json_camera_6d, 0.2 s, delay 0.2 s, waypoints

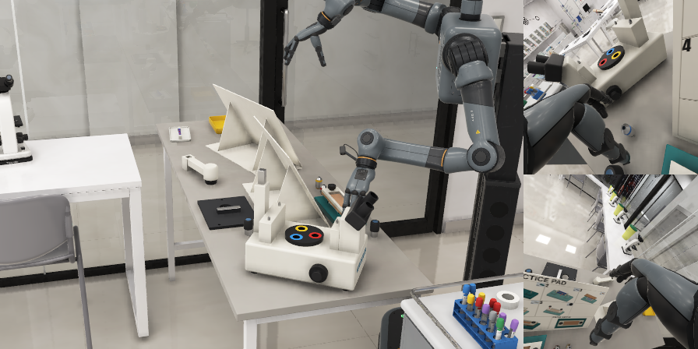R 144 -372 2328, -2 92 39, -98 -9 17, 96, tips 17 -13 122, 29 106 123, 6 107 125, -18 107 121. L 282 111 2188, -2 91 41, 37 -37 85, 79, tips 17 7 123, 29 -102 125, 6 -76 122, -13 -40 66. Base. Camera 1059, 2 -92 -39
{"right": {"position": [0.144, -0.372, 2.328], "rotation": [-0.190, 0.382, -0.905, -0.982, -0.090, 0.169], "gripper": 0.096, "thumb": [0.017, -0.013, 0.122], "index": [0.029, 0.106, 0.123], "middle": [0.006, 0.107, 0.125], "ring": [-0.018, 0.107, 0.121]}, "left": {"position": [0.282, 0.111, 2.188], "rotation": [-0.928, -0.166, 0.334, 0.372, -0.371, 0.851], "gripper": 0.079, "thumb": [0.017, 0.007, 0.123], "index": [0.029, -0.102, 0.125], "middle": [0.006, -0.076, 0.122], "ring": [-0.013, -0.040, 0.066]}, "base": [0.000, 0.000, 0.000]}

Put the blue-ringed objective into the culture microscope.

{"right": {"position": [0.144, -0.372, 2.328], "rotation": [-0.190, 0.382, -0.905, -0.982, -0.090, 0.168], "gripper": 0.096, "thumb": [0.017, -0.013, 0.122], "index": [0.029, 0.106, 0.124], "middle": [0.006, 0.107, 0.125], "ring": [-0.018, 0.107, 0.121]}, "left": {"position": [0.282, 0.111, 2.188], "rotation": [-0.928, -0.166, 0.334, 0.372, -0.371, 0.851], "gripper": 0.096, "thumb": [0.017, 0.013, 0.121], "index": [0.029, -0.106, 0.123], "middle": [0.006, -0.107, 0.124], "ring": [-0.013, -0.041, 0.065]}, "base": [0.000, 0.000, 0.000]}
